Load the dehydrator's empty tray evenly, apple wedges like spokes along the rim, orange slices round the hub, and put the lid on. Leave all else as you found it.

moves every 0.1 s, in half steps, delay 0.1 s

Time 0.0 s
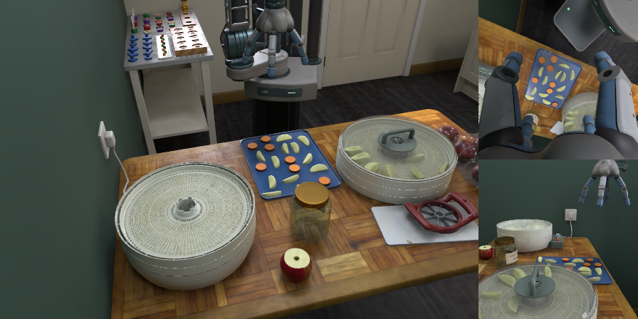C537 R525611528500600500599500483160t500407658i593500658m500593658r407500658e496555592

hold
Rt500508504i496500502m500496502r504500502
Rt500540511i480500508m500480508r520500508
Rt500574508i455500511m500455511r545500511
Rt500598489i443500509m500443509r557500509
Rt500584474i448500503m500448503r552500503
Rt500550477i468500499m500468499r532500499
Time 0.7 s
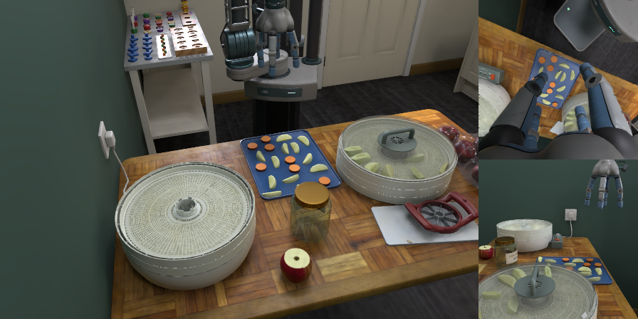C537 R525611528500600500599500483061t500477667i557500669m500557669r443500669e496555592

Ri488500499m500488499r512500499
Ri497500499m500495498r503500499
Rt500500499i491500492m500488492r509500492
Rt500489505i490500478m500486477r510500478
Rt500480509i495500462m500489460r505500462
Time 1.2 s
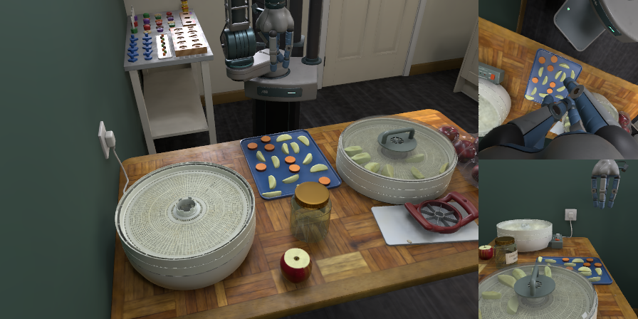C537 R525611528500600500599500483000t500521648i525500667m500532668r475500667e496555592

Ri501500466m500492462r499500466
Rt500485507i504500475m500492470r496500475
Rt500493503i500500487m500501490r500500487
Ri501500494m500501496r499500494
Rt500497501m500499499
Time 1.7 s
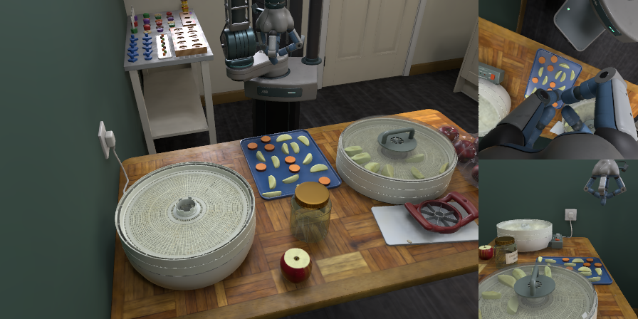C537 R525611528500600500599500483001t500501657i520500627m500521627r480500627e496555592

Rt500492501m500496502
Rt500492501i501500500m500495502r499500500
Rt500492500m500495502
Rt500492500m500495502
Rt500492500m500495501
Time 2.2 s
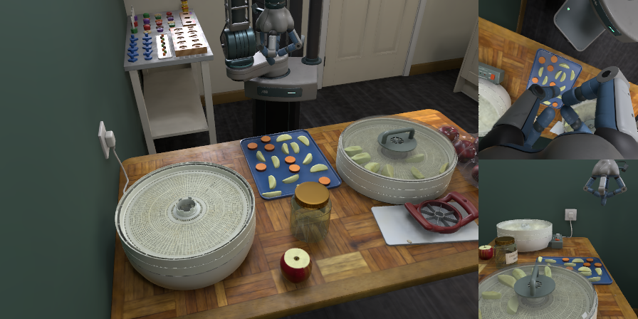C537 R525611528500600500599500483007t500492658i520500625m500518629r480500625e496555592

Rt500492499m500495501
Rt500492499m500495501
Rt500492498m500495501
Rt500492498m500495501
Rt500490499m500495501
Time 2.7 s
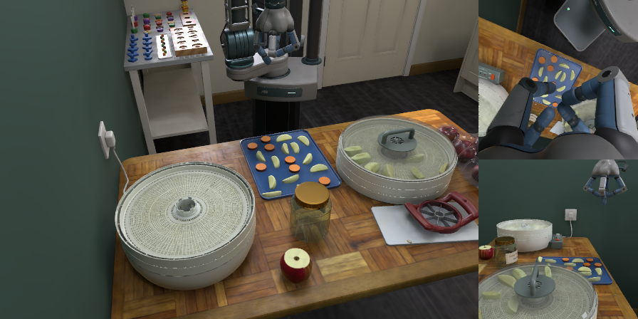C537 R525611528500600500599500483012t500480657i520500625m500510631r480500625e496555592

Rt500487501m500495501
Rt500485502m500495501
Rt500485501m500495500
R500498500m500495500
R500488500m500495500e500488500
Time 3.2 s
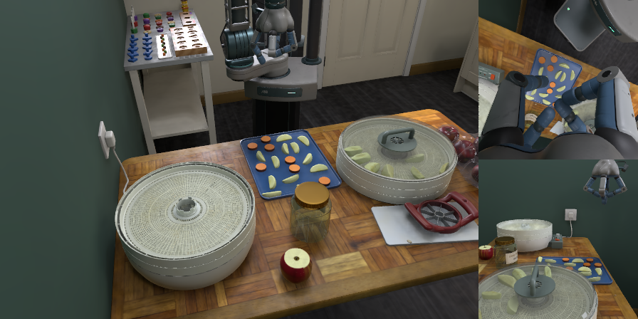C537 R525611528500600500599500483024t500460657i520500625m500503632r480500625e496555592

R500472500t500498500m500495500e500472500
R500456500m500495500e500460500
R500448500m500495500e501456502
R500446500m500495500e501454502
R500452500m500495500e500454500
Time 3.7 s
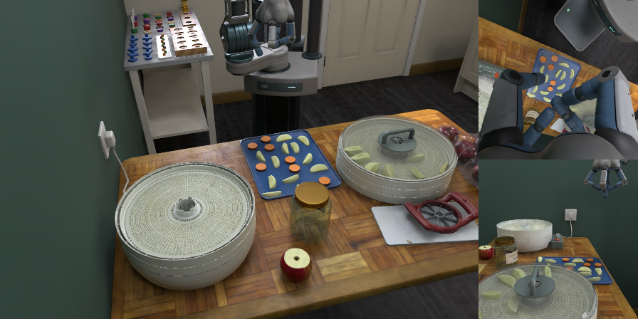C537 R525603528500600500599500483022t500455657i520500625m500496632r480500625e496548592

R500464500m500495499e498458497
Rm500495499
Rm500496500
Rm500498501
Rm500499503
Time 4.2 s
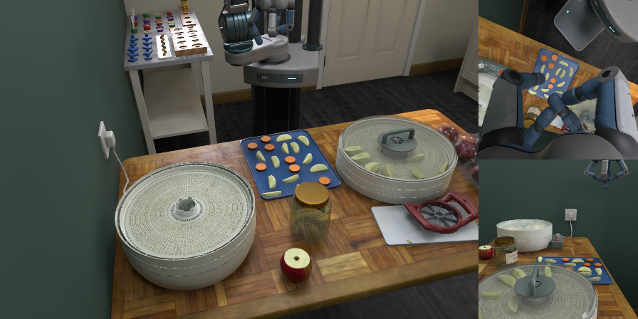C537 R525596528500600500599500483015t500455657i520500625m500489632r480500625e496540592

Rm500501503
Rm500501504
Rm500502504
R503502498500506500500m500502504
R505508494501514497500m500502504
R509516489501522497500m500502504
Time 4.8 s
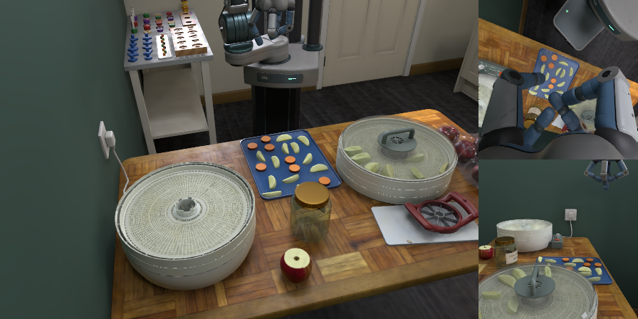C537 R525596528500600500598500480016t500455657i520500625m500491638r480500625e496540592

R511522485501532494500m500502504
R516526482501542494500m500502504
R520532476502550492500m500503504
R522538475503558491500m500503504
R522542473505568489500
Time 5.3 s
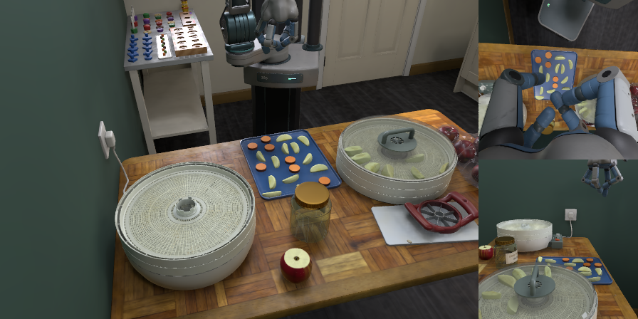C537 R529603523506600500585495447020t500455657i520500625m500494644r480500625e498540589

R526546470505574489500
R526550468508580490500m500501501
R525554469509586489500
R525556469509592489500e520500476
R525558469511596488500
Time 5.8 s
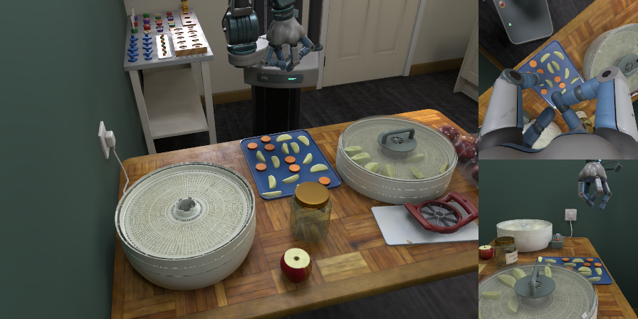C537 R536617515515599500528496404022t500455657i520500625m500496646r480500625e501541581

R526558470514598488500
R520558472515598487500
R518556473515598487500
R517556476517598489500
R515554480518596488500
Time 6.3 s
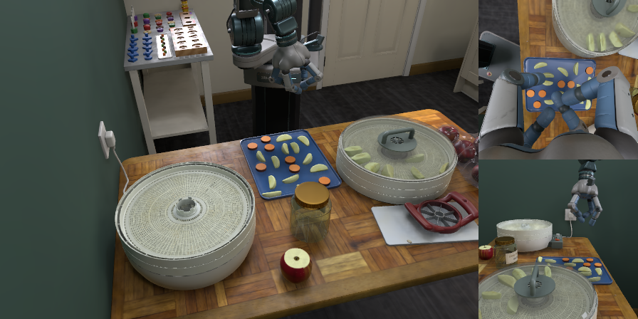C537 R543632508524597496444511418022t500455657i520500625m500496646r480500625e506541573

R512552482518592488500
R509548484515586487500e520502479
R508544487517582489500
R510540490517576489500
R504536492515568490500
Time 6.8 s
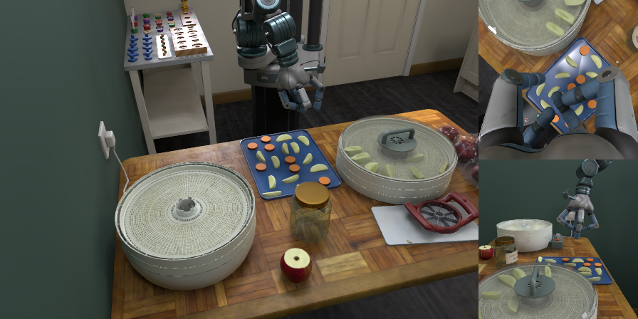C537 R546645503529595491405528485022t500455657i520500625m500496646r480500625e511542567

R503530493512560492500
R502526496510552493500
R503522498509542492500
R501516497507532493500
R501510497505522497500
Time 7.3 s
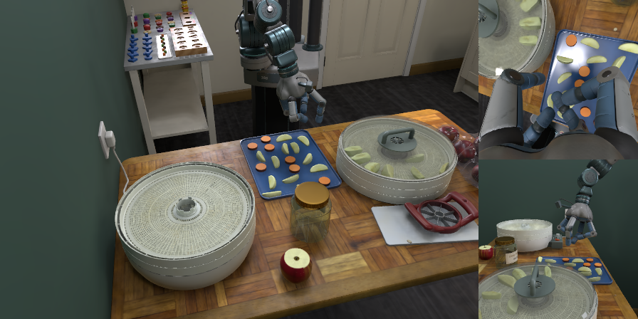C537 R547652502531594486412534533022t500455657i520500625m500496646r480500625e513543563

R500506500502512499500
hold
R500500500500502500500
hold
hold
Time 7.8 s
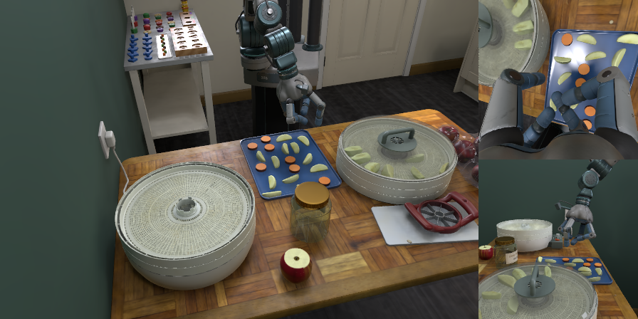C537 R547653501531594485416534541022t500455657i520500625m500496646r480500625e514543562

hold
R500508500
R500518500
R500540500
R499560498
R499576498
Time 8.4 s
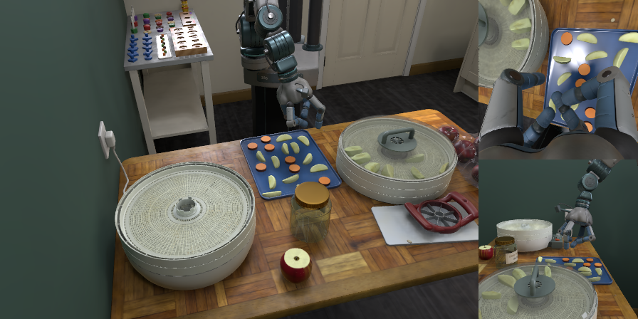C537 R547657501531594485416534541022t500455657i520500625m500496646r480500625e514544559

R497582499
R498572501
R498558501
R500538500
R500524500
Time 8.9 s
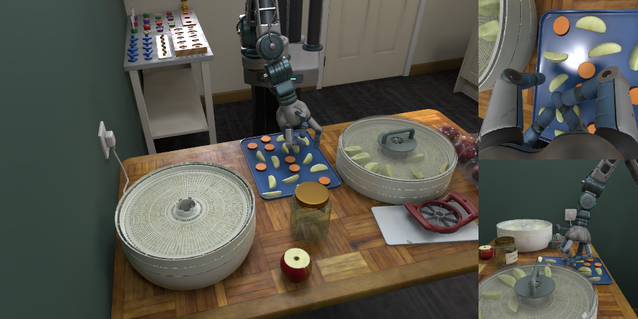C537 R547676501531594485416534541022t500455657i520500625m500496646r480500625e517552544

R500510500
hold
hold
R500506500500498500500
R499514498
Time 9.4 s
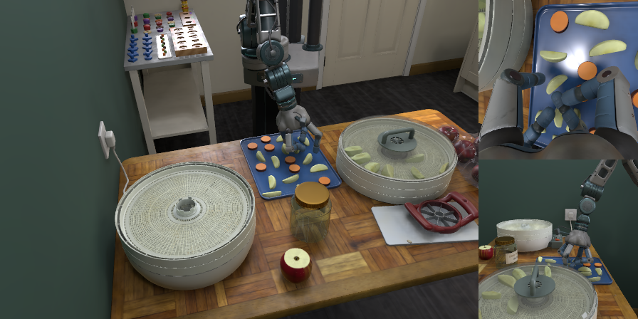C537 R547679501531594485416534541022t500455657i520500625m500496646r480500625e517554542

R499526498
R497532499
R500532500
R500526500
R500518500
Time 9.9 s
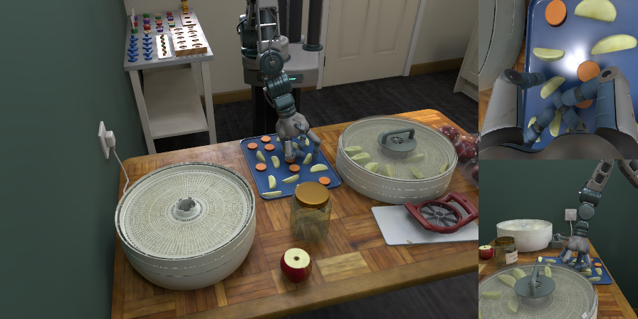C537 R546686501531594485415534541022t500455657i520500625m500496646r480500625e518558537

R500510500
R500504500
Rm500502502
hold
R500502500m500503503
Rm500504503
Rm500505503
R500500500
R500498500
Rm500504503
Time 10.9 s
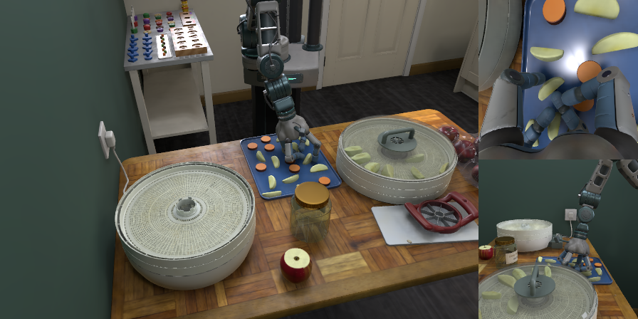C537 R546688501531594485415534540021t500455657i520500625m500495645r480500625e518560535

Rm500503502
Rm500501502
Rm500500501
Rt500504501
Rt500503501m500500501
Rt500503501m500501501
Rt500503501
Rt500503501m500503502
Rt500503501m500504503
Rt500503501m500504503
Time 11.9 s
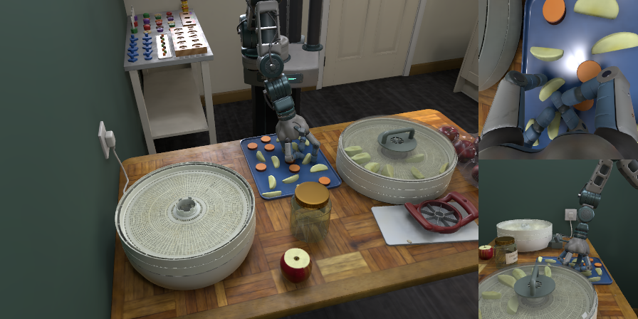C537 R546688501531594485415534541016t500460659i520500625m500495646r480500625e518560535

Rt500503501m500504503
Rt500503501
Rt500503501m500503502
Rt500503501
Rt500503501m500502501
Rt500504500m500501500
Rm500499499
R498504501m500498499
R498500501
R498492501
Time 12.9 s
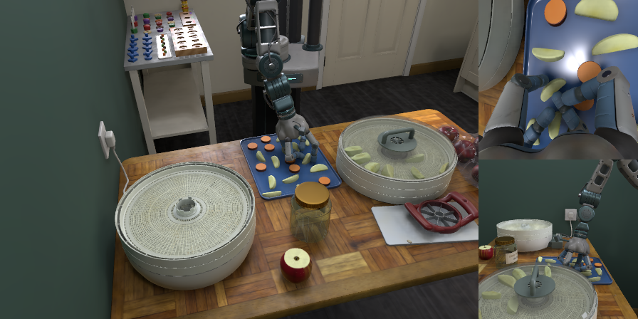C537 R547687501532594485416535540016t500462662i520500625m500497647r480500625e517560535

R498484501
R500472500t500502500
R500464500t500503500m500499499
R502462499m500498498
R500468500t500503500
